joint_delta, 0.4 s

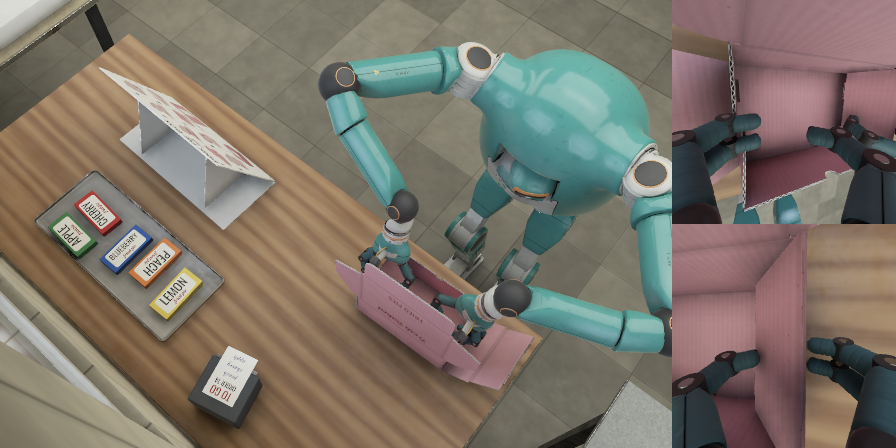R joints 120 63 -102 117 -110 54 -6, 527 -107 39, 37 16 -92, 10 -99 -13, 46, tips 0 -33 130, 12 31 131, -12 30 131. L joints 100 63 -70 109 -94 64 -18, 526 71 79, 20 -36 -91, 0 -93 37, 44, tips 0 31 129, 12 -30 131, -12 -31 130. Torso joints 398. Base. Camera 1028 188 1479, -34 -30 -89, -65 76 -1

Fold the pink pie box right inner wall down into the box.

R502493498499489515514496t500499500i500494499m500495500 L478503497501494474496508t500500501i500497501m500488505 B500500500
